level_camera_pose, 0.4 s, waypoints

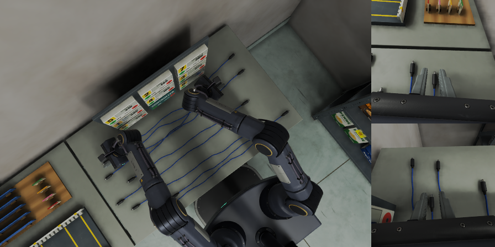R 123 1191 320, 52 71 47, 67 0 -74, 22. L -353 1190 -13, -60 70 -38, -54 0 84, 22. Base. Camera 1260, -2 99 12, 100 2 0
R531798330552571547567500426022 L412797247440570462446500584022 B500500500

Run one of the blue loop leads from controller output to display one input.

R530800331553571546566500425022 L411799248441571461445500583022
